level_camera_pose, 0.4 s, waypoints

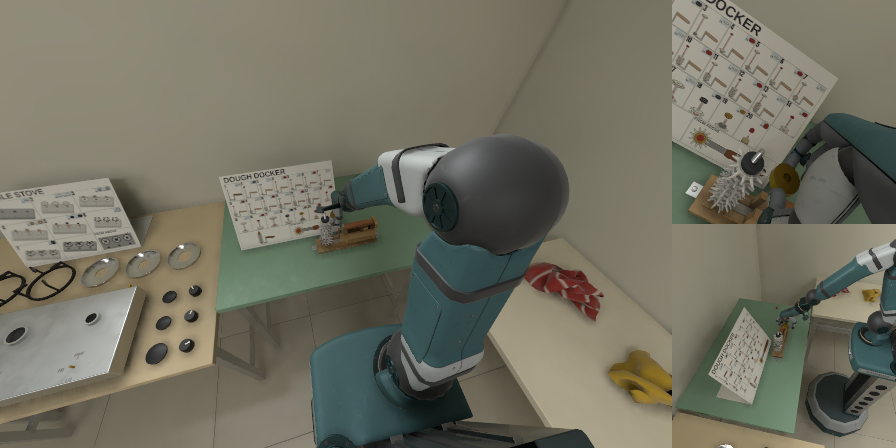R -5 569 507, -14 99 -1, -11 0 99, 14, tips 18 27 106, 17 66 108, 6 45 62. Base. Head -10 50. Camera 778, 0 77 64, 100 0 0
R499642377486599499489500599014t500500500i500500500m500500500 B500500500 E500500

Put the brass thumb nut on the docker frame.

R495642379486599498487500599000t500505498i501492496
